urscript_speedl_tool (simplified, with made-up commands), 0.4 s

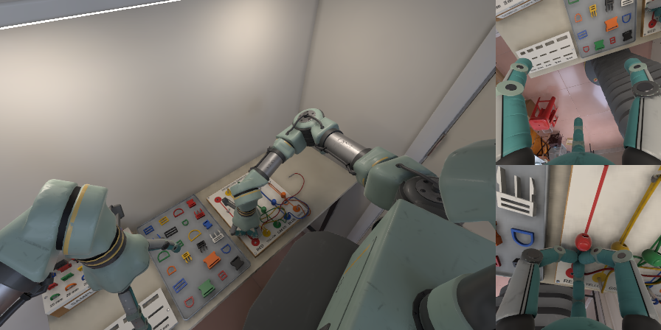R -8 754 380, 0 100 0, 92 0 40, 3, tips 0 -10 133, 7 6 133, -8 5 133. L -207 467 135, 0 100 0, 62 0 78, 142, tips 0 82 147, 71 -41 147, -71 -41 147. Base. Camera 1537, 0 73 69, 100 1 0

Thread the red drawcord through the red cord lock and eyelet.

right: speedl(in_tool([0.004, -0.001, 0.001, 0.00, 0.00, 0.00]), a=5)
right: rq_move(255)
right: set_thumb([0.000, 0.000, 0.000])
right: set_index([0.000, 0.000, 0.000])
right: set_middle([0.000, 0.000, 0.000])
left: speedl(in_tool([0.000, 0.000, 0.000, 0.00, 0.00, 0.00]), a=5)
left: rq_move(0)
left: set_thumb([0.000, 0.000, 0.000])
left: set_index([0.000, 0.000, 0.000])
left: set_middle([0.000, 0.000, 0.000])
set_base([0.000, 0.000, 0.000])
